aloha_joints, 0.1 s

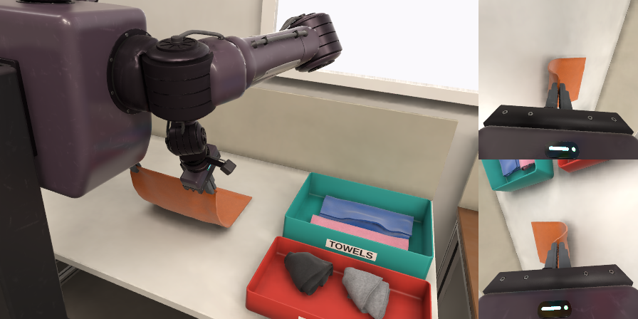R joints 99 26 -126 140 -75 -48 114, 348 -130 1011, 53 1 -85, -85 -1 -53, 3. L joints 105 12 -129 138 -74 -42 126, 345 105 1011, 53 1 -85, 85 0 53, 3. Torso joints 859. Base. Camera -380 -521 1498, 82 36 -44, 42 -91 5
[1.828, 0.206, -2.248, 2.412, -1.286, -0.739, 2.204, 0.03, 1.732, 0.455, -2.202, 2.444, -1.304, -0.844, 1.981, 0.02, 0.859, 0.000, 0.000, 0.000]

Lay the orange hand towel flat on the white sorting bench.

[1.760, 0.213, -2.260, 2.402, -1.258, -0.740, 2.176, 0.00, 1.679, 0.461, -2.232, 2.437, -1.248, -0.847, 1.940, 0.00, 0.860, 0.000, 0.000, 0.000]
